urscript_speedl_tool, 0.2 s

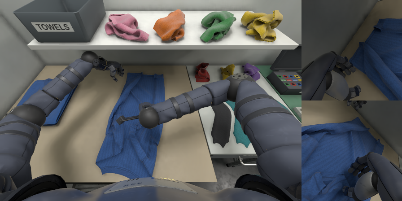R -34 548 282, 1 100 0, -15 0 99, 34, tips 15 22 125, 21 71 125, 4 72 125, -12 72 121, -28 74 109. L -200 504 541, 2 100 5, -48 5 -87, 34, tips 15 -22 124, 21 -71 126, 5 -72 125, -13 -72 122, -28 -74 109. Base. Head 0 54. Camera 597, 0 81 58, 100 0 0

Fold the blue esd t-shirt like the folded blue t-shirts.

speedl(in_tool([0.012, -0.001, 0.084, 0.00, 0.00, 0.00]), a=5) # right
rq_move(165) # right
set_thumb([0.000, 0.000, 0.000]) # right
set_index([0.000, 0.000, 0.000]) # right
set_middle([0.000, 0.000, 0.000]) # right
set_ring([0.000, 0.000, 0.000]) # right
set_little([0.000, 0.000, 0.000]) # right
speedl(in_tool([0.000, 0.000, 0.000, 0.00, 0.00, 0.00]), a=5) # left
rq_move(163) # left
set_thumb([0.000, 0.000, 0.000]) # left
set_index([0.000, 0.000, 0.000]) # left
set_middle([0.000, 0.000, 0.000]) # left
set_ring([0.000, 0.000, 0.000]) # left
set_little([0.000, 0.000, 0.000]) # left
set_base([0.000, 0.000, 0.00])
set_head([0.00, 0.00])
